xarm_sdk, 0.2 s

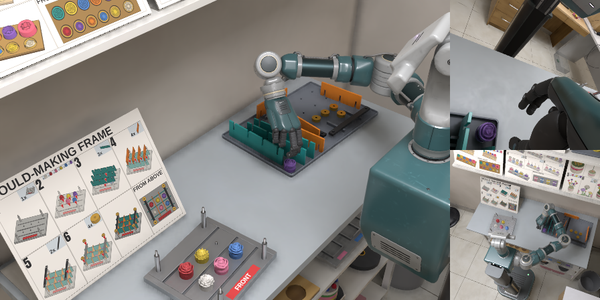R 475 -156 102, 0 1 -100, -91 41 0, 42, tips 15 18 124, 23 75 125, 6 75 125, -10 40 66, -21 39 60. Base. Camera -220 868 1034, 53 -59 -61, -75 -66 -1
arm.set_servo_cartesian([474.8, -155.7, 102.0, 180.0, 0.6, -114.2])
arm.set_gripper_position(370)
arm.move_thumb(15.0, 18.4, 124.2)
arm.move_index(23.3, 75.3, 125.5)
arm.move_middle(6.1, 75.0, 125.1)
arm.move_ring(-9.9, 40.1, 65.8)
arm.move_little(-21.1, 38.7, 59.6)
base.move(0.0, 0.0, 0.0)

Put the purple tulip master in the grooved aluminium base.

arm.set_servo_cartesian([480.0, -178.8, 85.3, 180.1, 0.1, -114.2])
arm.set_gripper_position(372)
arm.move_thumb(15.2, 18.6, 124.2)
arm.move_middle(6.0, 75.1, 125.0)
arm.move_ring(-10.0, 40.1, 65.8)
arm.move_little(-21.6, 38.7, 58.9)
base.move(-0.2, -0.2, 0.0)
